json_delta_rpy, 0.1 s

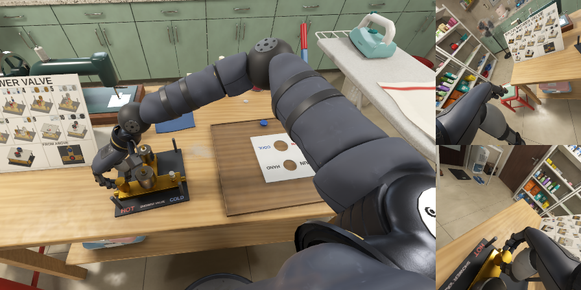R 508 58 82, 0 0 -100, 18 98 0, 21, tips 14 28 124, 24 64 125, 7 64 125, -10 43 56, -22 42 51. L 291 466 314, 0 0 -100, -98 -18 0, 96, tips 15 12 123, 21 -106 124, 4 -106 125, -13 -107 122, -28 -104 102. Base. Head -30 50. Camera 117 -39 588, 56 -32 -77, -50 -87 0

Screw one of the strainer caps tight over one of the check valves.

{"right": {"position": {"x": -0.5, "y": 0.2, "z": -0.1}, "rotation": {"roll": 0.0, "pitch": 0.1, "yaw": -5.3}, "grip": 0.06}}
